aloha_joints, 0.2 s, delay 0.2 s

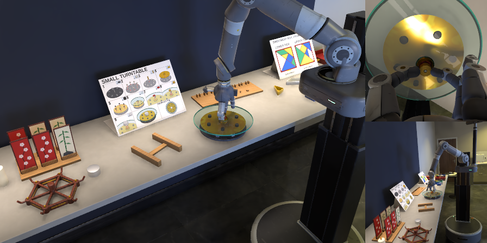R joints 43 55 -21 112 38 23 30, 277 -429 81, -4 -4 -100, -69 -72 5, 22, tips 0 -25 157, 30 102 174, 0 20 159, -30 99 175. Torso joints 951. Base. Camera 1102 822 972, -37 -77 -53, -89 45 -4
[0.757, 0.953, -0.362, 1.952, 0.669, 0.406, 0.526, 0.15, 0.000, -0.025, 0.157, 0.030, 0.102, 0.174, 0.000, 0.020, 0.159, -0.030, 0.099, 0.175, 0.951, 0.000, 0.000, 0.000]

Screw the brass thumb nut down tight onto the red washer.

[0.557, 1.053, -0.601, 1.912, 0.862, 0.643, 1.237, 0.05, 0.000, -0.007, 0.148, 0.030, 0.108, 0.170, 0.000, -0.008, 0.143, -0.030, 0.099, 0.175, 0.950, 0.000, 0.000, 0.000]
